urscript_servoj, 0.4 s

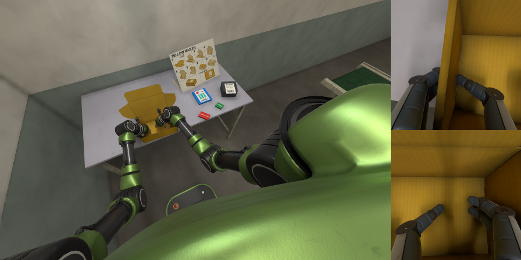R joints -15 18 78 33 -68 88, 652 -36 22, 43 -5 -90, 4 -100 8, 43, tips 0 -30 145, 12 30 146, -12 30 146. L joints -8 14 85 28 -78 87, 633 128 23, 38 18 -91, -1 -98 -19, 2, tips 0 7 139, 12 -13 145, -12 -12 145. Torso joints 611. Base. Camera 89 -27 821, 45 -21 -87, -42 -91 0
servoj([-0.2568, 0.3114, 1.3681, 0.5709, -1.1955, 1.5283]) # right
rq_move(168) # right
set_thumb([0.000, -0.030, 0.145]) # right
set_index([0.012, 0.030, 0.146]) # right
set_middle([-0.012, 0.030, 0.146]) # right
servoj([-0.1336, 0.2522, 1.4843, 0.4824, -1.3604, 1.5111]) # left
rq_move(250) # left
set_thumb([0.000, 0.007, 0.139]) # left
set_index([0.012, -0.013, 0.145]) # left
set_middle([-0.012, -0.012, 0.145]) # left
set_torso([0.611])
set_base([0.000, 0.000, 0.0000])

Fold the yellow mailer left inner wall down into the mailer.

servoj([-0.2337, 0.4347, 1.1633, 0.5984, -1.1547, 1.4460]) # right
rq_move(166) # right
set_thumb([0.000, -0.031, 0.146]) # right
set_middle([-0.012, 0.030, 0.147]) # right
servoj([-0.1228, 0.3516, 1.3370, 0.4903, -1.3133, 1.4962]) # left
rq_move(255) # left
set_thumb([0.000, -0.011, 0.130]) # left
set_index([0.012, 0.008, 0.136]) # left
set_middle([-0.012, 0.007, 0.136]) # left
